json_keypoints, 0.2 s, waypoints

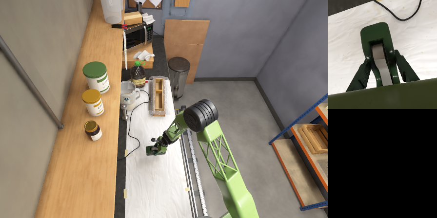R 784 169 98, 16 38 -91, 92 -40 0, 57. Base. Camera 285 498 1443, 49 -35 -80, -49 -87 8
{"arm": {"points": [764.7, 123.3, 207.0, 749.3, 184.7, 98.1, 819.6, 154.1, 98.0]}, "base": [0.0, 0.0, 0.000]}

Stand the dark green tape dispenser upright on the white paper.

{"arm": {"points": [771.3, 122.3, 193.2, 760.9, 181.9, 84.3, 821.9, 154.8, 84.1]}, "base": [0.1, 0.0, 0.000]}
